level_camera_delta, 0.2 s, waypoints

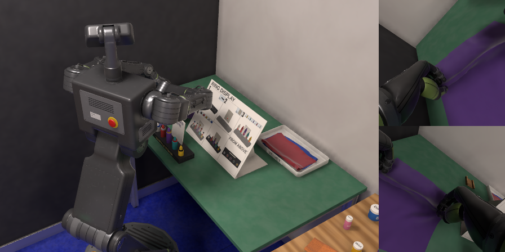R -42 1304 1905, -4 100 8, 86 0 50, 0, tips 16 40 124, 21 54 124, 5 49 121, -12 55 122, -27 57 109. L -128 1327 2091, -1 100 2, -89 0 -45, 10, tips 15 -35 124, 21 -60 125, 4 -60 125, -13 -56 122, -28 -58 109. Base. Camera 1347, 0 59 81, 100 -1 0

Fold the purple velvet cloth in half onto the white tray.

R500500500t501505498i500493497m499499499r500500500l500500500 L500497499500500500506t500504501i500497500m500497500r500493500l500492500 B500500500
